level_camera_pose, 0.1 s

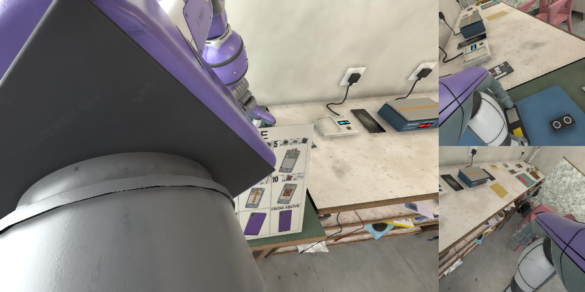R 291 131 16, 0 100 0, 94 0 34, 96, tips 15 -12 123, 21 106 124, 4 106 125, -13 107 122. L 162 496 454, 4 96 -27, -99 0 -14, 32, tips 15 -14 124, 15 -80 125, 6 -43 73, -10 -41 65. Base. Head 70 50. Camera 1385, 0 76 65, 100 0 0
R573533254500600500594500534096t500500500i500500500m500500500r500500500 L540624363504596473401500486032t500500500i500500500m500500500r500500500 B500500500 E500500

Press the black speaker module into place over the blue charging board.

L540624363504596473401500486028t500497500i500504500
